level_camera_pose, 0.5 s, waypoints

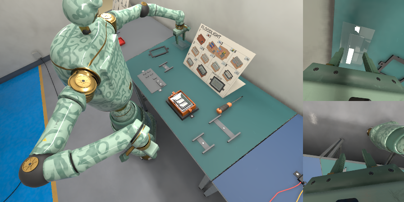R -130 665 204, 0 100 0, -81 0 58, 52. L 109 818 1187, 1 100 0, -85 1 -53, 58. Base. Camera 855, -14 81 57, 98 18 0
R467666301500600500419500558052 L527704547501600500415501447058 B500500500

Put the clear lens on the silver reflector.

L528710546501600500415501447058 B500500499
